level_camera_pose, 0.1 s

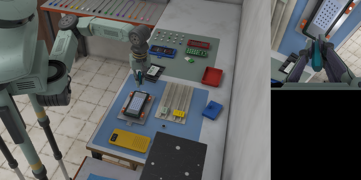R 14 811 917, 1 100 0, -97 0 -22, 12. Base. Camera 926, -1 69 73, 100 1 0
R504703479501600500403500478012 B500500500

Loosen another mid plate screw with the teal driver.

R503703480500600500403500524000
